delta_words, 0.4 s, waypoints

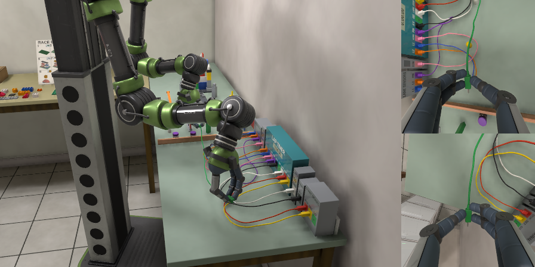R 68 586 802, 14 99 -3, 78 -9 62, 5, tips 0 -12 145, 12 11 147, -12 11 146. L -16 588 1287, 34 88 -32, -94 35 -4, 5, tips 0 11 145, 12 -11 147, -12 -11 147. Base. Camera 1508, -1 44 90, 100 2 0

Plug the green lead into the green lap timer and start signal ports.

R right 1 down 2 near 4 tipaway 0 close 5t500507497i500494498m500494498 L right 1 near 4 tipaway 0 close 5t500492497i500506498m500507497 B537400541
